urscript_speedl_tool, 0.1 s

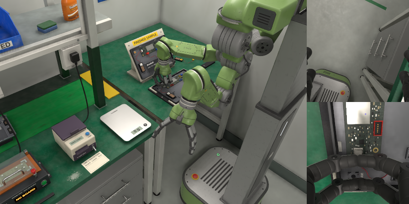R 78 957 1258, 0 100 0, 70 0 -72, 0, tips 19 -5 129, 18 5 129, -18 6 131, -18 -6 131. L 100 779 680, -24 93 -29, -90 -11 42, 126, tips 18 74 147, 18 -74 147, -18 -74 147, -18 74 147. Base. Camera 1746, 2 65 76, 100 -3 0

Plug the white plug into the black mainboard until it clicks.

speedl(in_tool([0.000, 0.005, -0.013, 0.00, 0.00, 0.00]), a=5) # right
rq_move(255) # right
set_thumb([0.000, 0.000, 0.000]) # right
set_index([0.000, 0.000, 0.000]) # right
set_middle([0.000, 0.000, 0.000]) # right
set_ring([0.000, 0.000, 0.000]) # right
speedl(in_tool([0.001, -0.005, -0.001, 0.00, 0.00, 0.00]), a=5) # left
rq_move(0) # left
set_thumb([0.000, 0.000, 0.000]) # left
set_index([0.000, 0.000, 0.000]) # left
set_middle([0.000, 0.000, 0.000]) # left
set_ring([0.000, 0.000, 0.000]) # left
set_base([0.000, 0.000, 0.00])
